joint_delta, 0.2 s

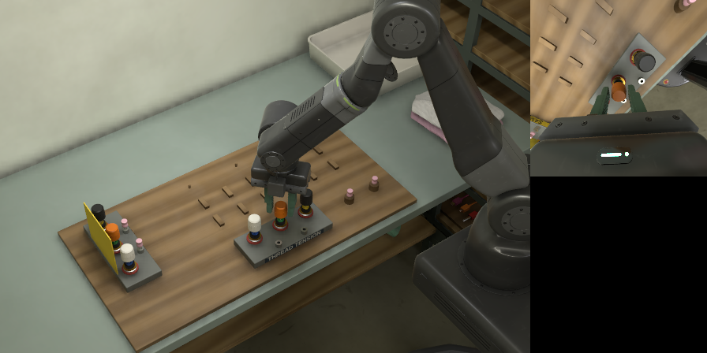R joints -47 41 98 0 41 -85, 410 280 873, 0 0 -100, -74 -67 1, 34. Torso joints 465. Base. Camera -524 936 2091, 59 -39 -70, -55 -83 0

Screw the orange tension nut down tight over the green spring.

R500498503501494224500 B500500500
